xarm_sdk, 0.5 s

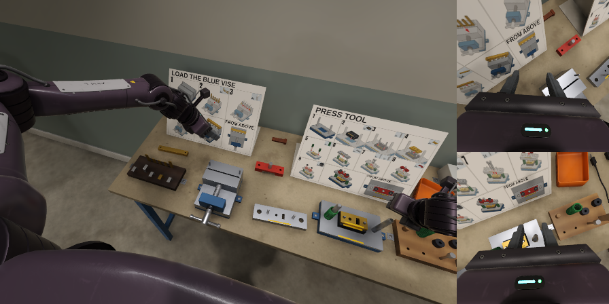R 521 -377 1013, 48 -13 -87, -28 -96 -1, 37. L 613 253 1043, 42 -35 -84, -64 -77 0, 57. Base. Camera 127 23 1618, 57 20 -80, 32 -95 0
right.set_servo_cartesian([520.7, -376.9, 1012.7, -179.3, -30.1, -16.9])
right.set_gripper_position(283)
left.set_servo_cartesian([612.8, 252.9, 1043.2, 179.8, -33.1, -39.8])
left.set_gripper_position(440)
base.move(0.0, 0.0, 0.0)

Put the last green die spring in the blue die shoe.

right.set_servo_cartesian([536.8, -501.4, 1001.5, -180.0, -30.4, -28.0])
left.set_servo_cartesian([612.8, 253.0, 1043.2, 179.7, -33.1, -39.8])
base.move(0.0, -0.2, 0.0)
